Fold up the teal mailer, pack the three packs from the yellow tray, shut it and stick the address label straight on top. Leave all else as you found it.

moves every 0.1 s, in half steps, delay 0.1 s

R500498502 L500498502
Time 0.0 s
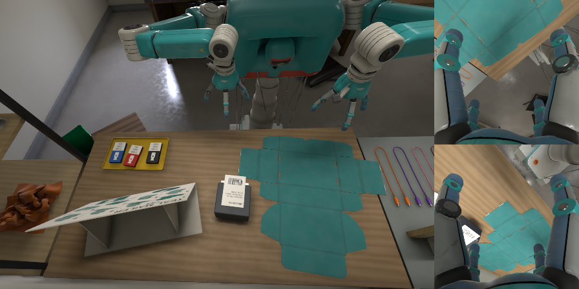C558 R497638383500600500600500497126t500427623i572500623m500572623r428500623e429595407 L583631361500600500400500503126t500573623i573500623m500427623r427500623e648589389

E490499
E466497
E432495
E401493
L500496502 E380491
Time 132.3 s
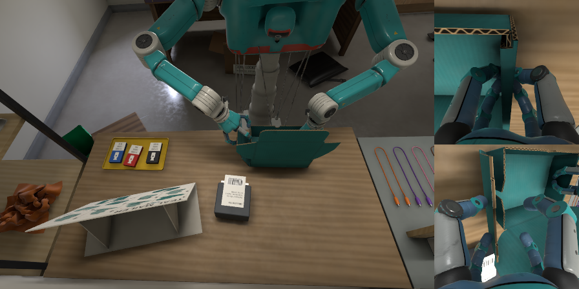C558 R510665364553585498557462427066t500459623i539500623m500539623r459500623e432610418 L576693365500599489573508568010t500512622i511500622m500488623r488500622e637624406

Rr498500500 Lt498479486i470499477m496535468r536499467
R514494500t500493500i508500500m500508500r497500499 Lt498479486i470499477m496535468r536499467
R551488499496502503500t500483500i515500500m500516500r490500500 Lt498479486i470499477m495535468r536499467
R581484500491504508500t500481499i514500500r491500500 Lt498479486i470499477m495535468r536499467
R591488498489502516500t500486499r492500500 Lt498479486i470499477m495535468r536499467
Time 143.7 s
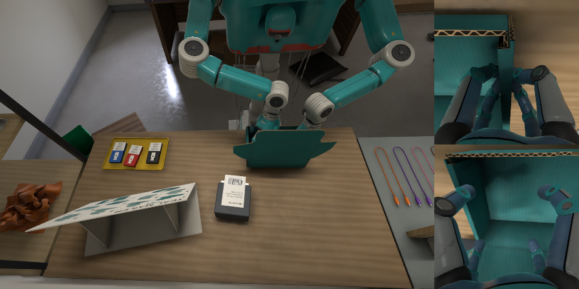C558 R530677366490599490567499426101t500443623i557500623m500557623r442500623e472606399 L573693366499599489573508568010t500511621i512500622m500488623r488500622e635625406

R482510501
R494520501506500499500
R500520500
R500514500
R500516500t500498500i499500500r502500501
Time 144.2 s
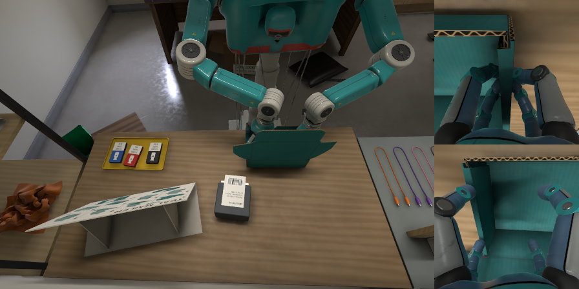C558 R527680366491600500567506426101t500443623i557500623m500557623r442500622e470609400 L573693366499599489573508568010t500511621i512500622m500488623r488500622e635625406

R500518500t500503501i493500501m500494501r508500502
R498520500t500507501i487500501m500488501r514500502
R498520500i491500501m500490501r512500502
Rt500506500i497500500m500496499r509500501
R498520502501498496500t500505500i503500500m500502499r507500501
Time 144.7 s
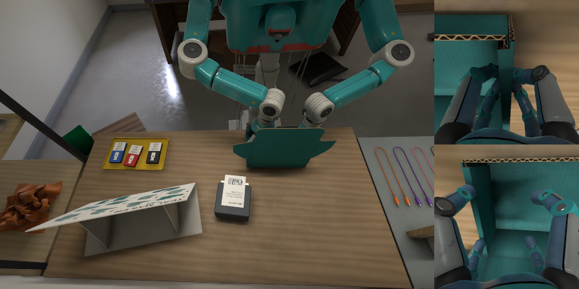C558 R527680366489599500566507425091t500443623i547500624m500547624r443500622e471609400 L573693366499599489573508568010t500511621i512500622m500488623r488500622e635625406

Rt500504500i505500499m500505499r505500501
Rt500503501i505500500m500505500r504500502
R498516500t500502501i504500500m500505500r503500502 L502504502t500486492i477500485m500524485r523500485
R498506500i503500500 L502502502t500498499i496500498m500505498r505500498
R498496500i502500500m500503500 Lt500501500i501500500m500499500r499500500
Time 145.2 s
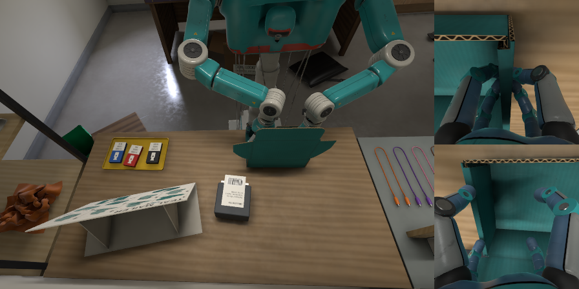C558 R527680366489599500567507426096t500443623i552500624m500552623r442500622e471609400 L573693366499599489573508568010t500512621i512500622m500488623r488500622e635625406

R498486500t500501500i502500500 L502500502t500502500i503500500m500497500r497500500
R496472503 Lt500503500i503500500m500497500r497500500
R489452506t500498500i503500500m500502500r499500500 L502496502t500506500i508500500m500492500r493500500
R477442510500498498500 L500486502t500514501i514500500m500486500r486500500
R464448515500492498500t500499500 L500470502i513500500m500486500
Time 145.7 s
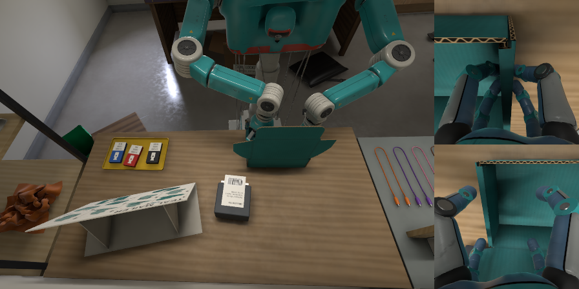C558 R525673367491600500567506426098t500444623i555500624m500555624r445500624e467606400 L573692366500599490573507568022t500518622i518500623m500482623r482500623e635625406

R453462519501484496500e439470513 L501448504t500507501i507500500m500492500r492500500
R441474523501478494500 L503420506m500498500r498500500
R434482526501476494500 L512404510500504502500t500499500
R424486530501476496500 L526412522501512504500
R420486531501474496500 L542434531503520508500
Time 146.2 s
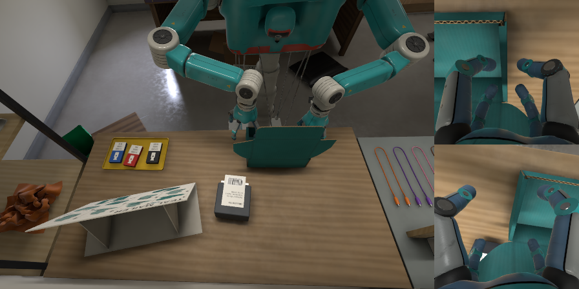C558 R510665372496600499579503439100t500443623i557500624m500556624r444500623e451599404 L575674367498599490575508566041t500527623i527500623m500473623r473500623e639617404

R418486531501474494500 L551454538504528509500
R418484531501476494500 L556466541504534511500
R418484531501476494500 L561468544504538513500e584480536
R418486531501474496500 L565468547504536513500
R418486531501474496500 L566468549504536513500
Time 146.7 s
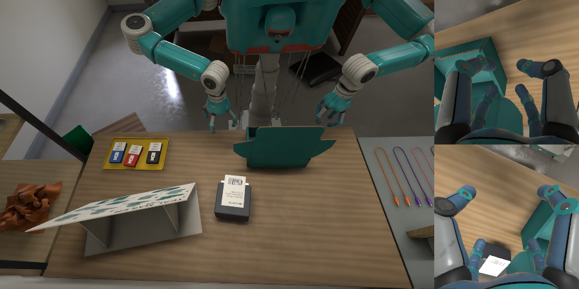C558 R487662380501600499591499460100t500443623i557500624m500556624r444500623e429595418 L590663378486599495590515542040t500526623i527500623m500473623r473500623e660611410

R432486526501480496500e453474555 L554474543506530511500
R464492515499490496500 L531484523503516506500
R491498504
hold
R500496500500500502500
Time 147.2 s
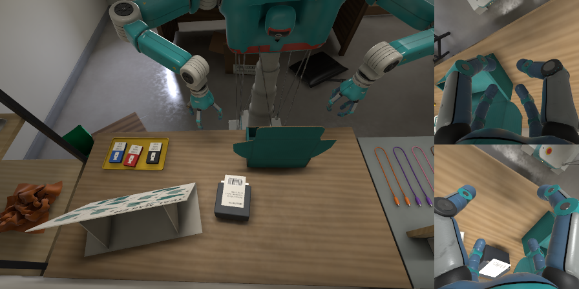C558 R476660384504600500596496471100t500443623i557500624m500556624r444500623e419590429 L599659385479598500594520526040t500526623i527500623m500473623r473500623e673607419

R500496502
hold
L500498502
hold
B507500500
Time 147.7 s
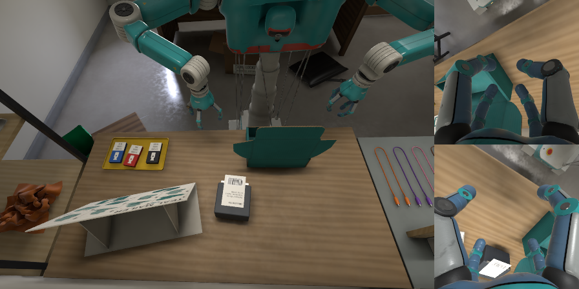C558 R476660384503600500596497471100t500443623i557500624m500556624r444500623e419590428 L599659385479598500594520527040t500526623i527500623m500473623r473500623e673607419

B522500500
B536500500
B543500499
B544500499
B537500499
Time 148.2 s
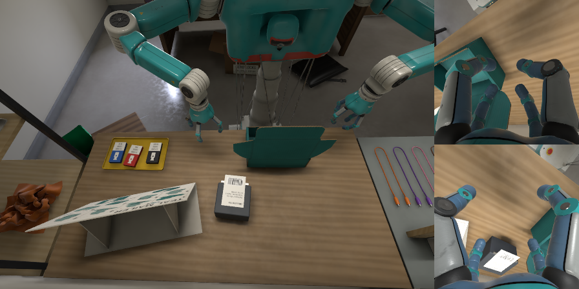C558 R476660367503600500596497471100t500443623i557500624m500556624r444500623e419590415 L599659368479598501594520527040t500526623i527500623m500473623r473500623e673607405

B523500499
hold
hold
hold
hold
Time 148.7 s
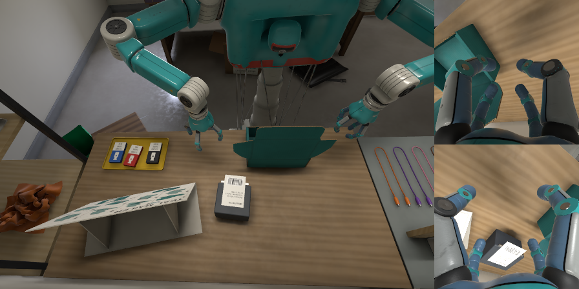C558 R476660360503600500596497471100t500443623i557500624m500556624r444500623e419590405 L599659361479598500594520526040t500526623i527500623m500473623r473500623e673607395

hold
hold
hold
E491502
E468506
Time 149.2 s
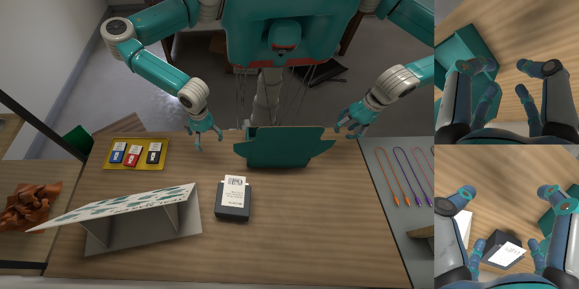C558 R476660360503600500596497471100t500443623i557500624m500556624r444500623e419590404 L599659360479598500594520527040t500526623i527500623m500473623r473500623e673607395

E440512
E423515
E428514
E452509
hold
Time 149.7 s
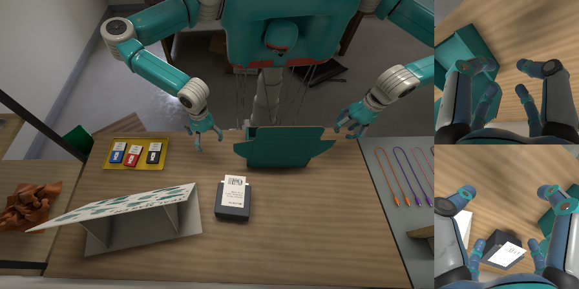C558 R476660360503600500596497471100t500443623i557500624m500556624r444500623e419590404 L599659360479598500594520527040t500526623i527500623m500473623r473500623e673607395

hold
hold
hold
hold
hold
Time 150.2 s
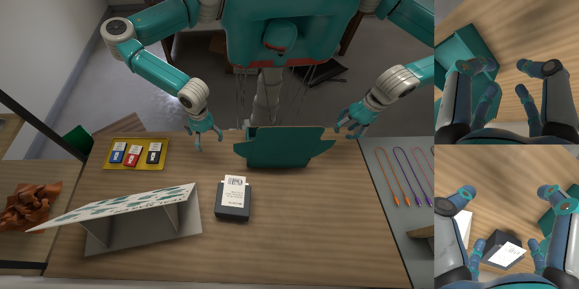C558 R476660360503600500596497471100t500443623i557500624m500556624r444500623e419590404 L599659360479598500594520527040t500526623i527500623m500473623r473500623e673607395

Rr499500500
Rt500497500i508500499m500503500r492500499
Rt500492501i521500496m500509501r482500497
Rt500488501i533500489m500514500r472500493
Rt500489500i531500487m500513499r469500488
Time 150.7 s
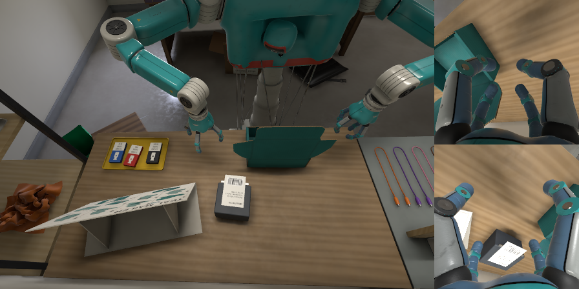C558 R476660360503600500596497471111t500438624i569500622m500562624r433500622e419590404 L599659360479598500594520527040t500526623i527500623m500473623r473500623e673607395

Rt500492499m500508499r477500488
Ri510500493r487500491
hold
Rt500499500i502500498
R497498502t500505500m500495500
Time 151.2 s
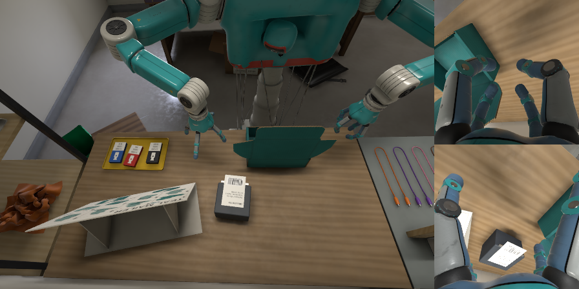C558 R476660360503600500596497471126t500428623i595500609m500573623r405500610e419590404 L599659360479598500594520527040t500526623i527500623m500473623r473500623e673607395

R479504504500498500500t500512500m500488500r499500499
R459510506500494500500m500488500
R435516509500492500500t500510499m500489499
R416520509499490503500t500507500m500489500
R410522510499488503500t500506500m500489500
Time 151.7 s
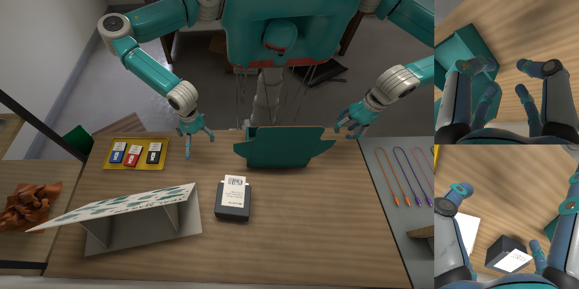C558 R465663361503600500597497475104t500441623i594500611m500558623r405500609e416590410 L599659360479598500594520527040t500526623i527500623m500473623r473500623e673607395

R410522510500488500500t500505500m500488500
R410522510500490500500t500506500m500489500
R410524510499490503500t500507500m500495500
R410524510499488503500t500508500m500496500
R410522510501488502500t500508500
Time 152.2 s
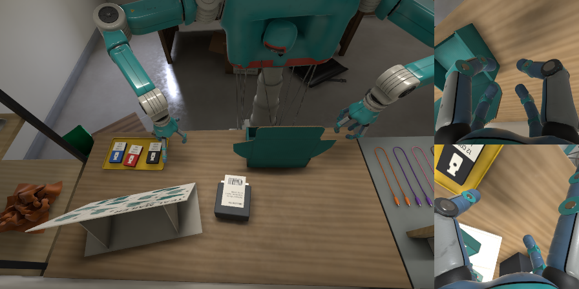C558 R440670363501600500599499486081t500451623i594500611m500545623r405500610e409588421 L599659360479598500594520527040t500526623i527500623m500473623r473500623e673607395

R410522510500490500500t500503500i502500499m500487498r500500499
R412522509498490501500t500499500i503500498m500499500r499500499
R421520508499490503500t500505499i502500498m500495499e497496511
R437516508499492503500t500502500m500505501r497500497
R467506504i501500499
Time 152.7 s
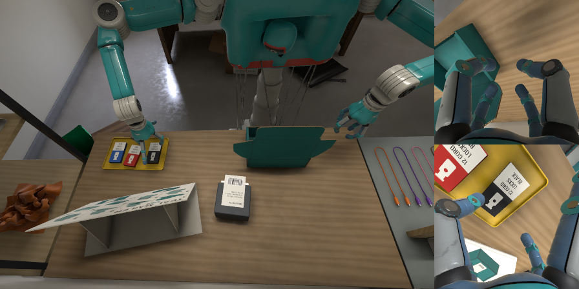C558 R417677365500600500600500496068t500457623i595500610m500538623r406500611e407588427 L598659361479598500594520526040t500526623i527500623m500473623r473500623e673608395

R488500503500498500500
Ri503500497r497500497
hold
hold
hold
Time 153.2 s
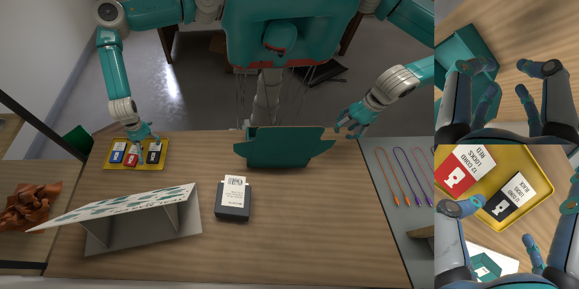C558 R414677365500600500600500497072t500457623i595500610m500542623r406500611e407588428 L599659360479598500594520526040t500526623i527500623m500473623r473500623e673608395

R503496501i502500498
hold
hold
R501504502t500501500i502500498m500499500r498500498
R501544502500502500500t500503499m500496499
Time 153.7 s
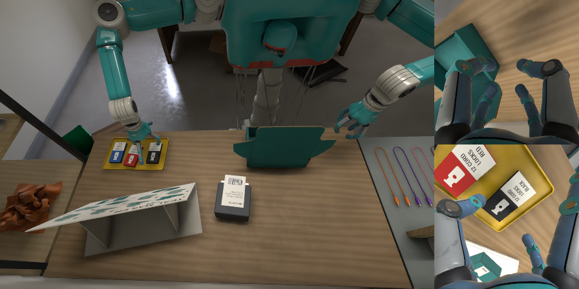C558 R415677365500600500600500497072t500457623i594500610m500542623r406500611e407588428 L599659360479598500594520527040t500526623i527500623m500473623r473500623e673608395

R502584503500504500500t500511498i500500499m500484497r499500499
R502582503t500503500i502500498m500496500r497500497
R501554502t500511498i501500499m500485497r499500499
R500532504t500497501i503500497m500506501r497500497
R499522503
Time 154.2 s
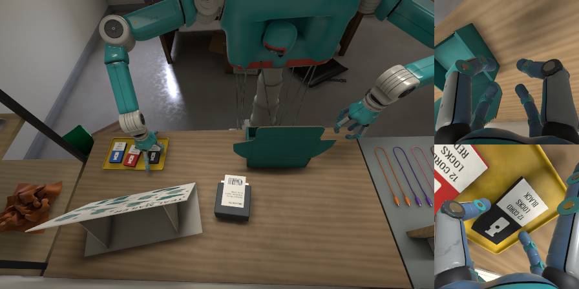C558 R415694365500600500600500496051t500467622i592500612m500530622r408500612e409597423 L599659360479598500594520526040t500526623i527500623m500473623r473500623e673608395

R499512503m500510502
Ri506500495m500505501r495500495
hold
Ri503500497
Ri502500498r497500497
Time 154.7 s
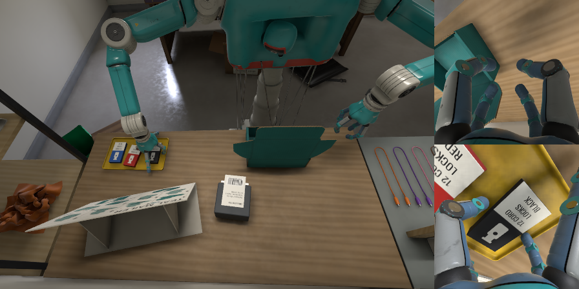C558 R415697365500600500600500496064t500461623i595500609m500539623r407500611e409599423 L599659360479598500594520526040t500526623i527500623m500473623r473500623e673608395

R500498500r497500497
Rt500508500i502500498m500491500
Rt500512500m500488500
Rt500512500m500488500
hold
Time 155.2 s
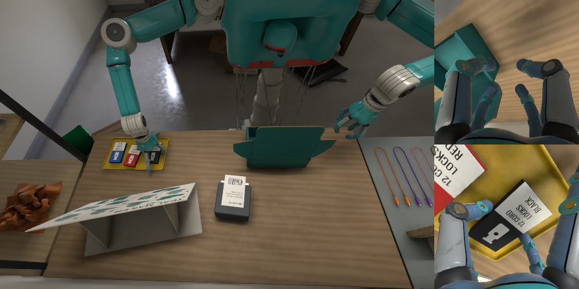C558 R415697365500600500600500496050t500469623i594500611m500532624r407500612e409599423 L599659360479598500594520526040t500526623i527500623m500473623r473500623e673608395

Rt500506497i501500499m500489496r498500498
Rt500512494i499500501m500480491r501500500
Rt500517492i496500503m500473487r503500502
Ri495500504m500476489r504500503
Rt500519493i495500504m500476490r503500502
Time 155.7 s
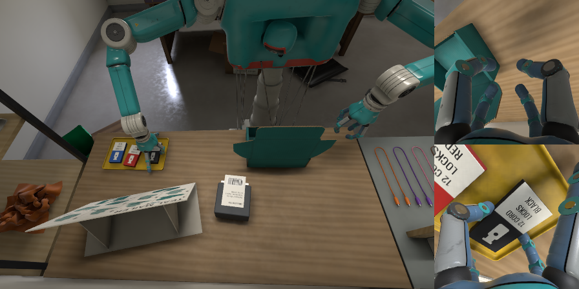C558 R415697365500600500600500496046t500470623i591500613m500529622r412500615e409599423 L599659360479598500594520526040t500526623i527500623m500473623r473500623e673608395

Ri494500504
Ri496500503r501500500
hold
Rt500518493i497500502
Ri499500500
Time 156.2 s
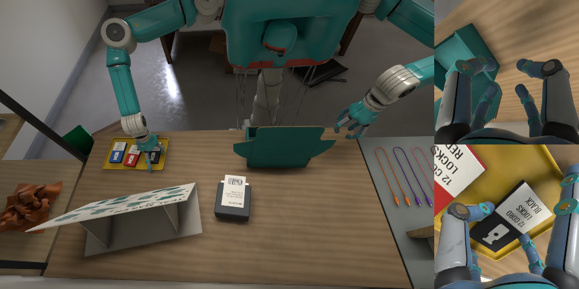C558 R415697365500600500600500496046t500471623i585500617m500529623r417500619e409599423 L599659360479598500594520526040t500526623i527500623m500473623r473500623e673608395

hold
Ri499500500
Ri496500502
R499486503i494500503
R499466503
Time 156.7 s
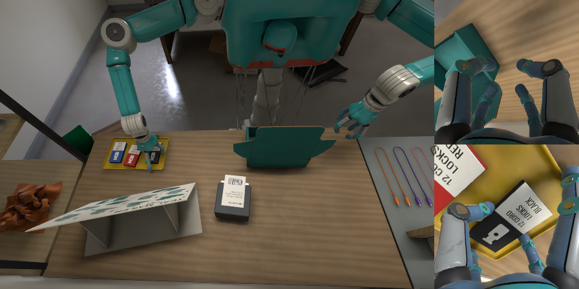C558 R415697365500600500600500496046t500471623i582500619m500529623r418500619e409599423 L599659360479598500594520526040t500526623i527500623m500473623r473500623e673608395

R502436499i495500502
R503408501
R517400501500502500500
R541412506500506500500
R560438506500514500500
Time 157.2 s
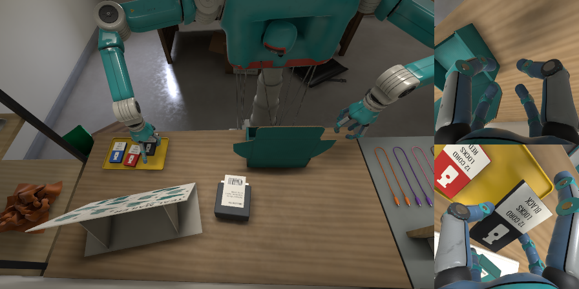C558 R418677365500600500600500494046t500471623i576500621m500529623r419500620e407589428 L599659360479598500594520526040t500526623i527500623m500473623r473500623e673608395

R567468506500528500500
R580488505502536499500e506496480
R596496507502538499500
R607494507500538500500
R611496510500538500500
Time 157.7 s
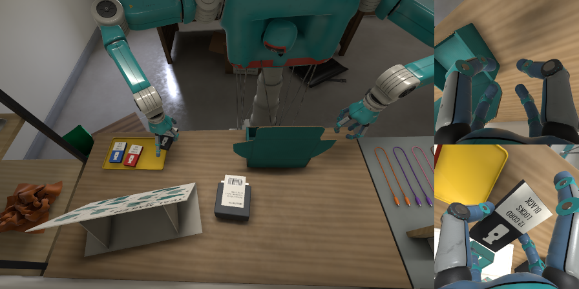C558 R440671367500600500594500467046t500471623i576500621m500529623r419500620e408586426 L599659360479598500594520527040t500526623i527500623m500473623r473500623e673607395

R611494510500538500500
R611494510500540500500
R610494508500540500500
R607494507500538500500
R609496506500538500500e546532433
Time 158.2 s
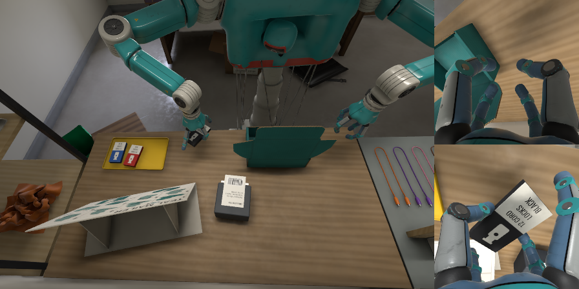C558 R470670369500600500576500435046t500471623i576500621m500529623r419500620e414593413 L599659360479598500594520526040t500526623i527500623m500473623r473500623e673607395

R610496501500540500500e556528426
R610498496500540500500e566534427
R609500495500538500500e573538432
R610500492497538499500e583536436
R610502492498538501500e589532439
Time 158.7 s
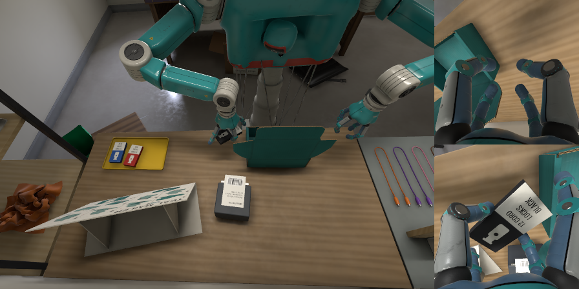C558 R500670369500600500549500413046t500471623i576500621m500529623r419500620e430602393 L599659360479598500594520526040t500526623i527500623m500473623r473500623e673607395

R610500489500538500500
R610500492500538500500
R605500492499538498500
R598502492499538498500
R586510492500534500500
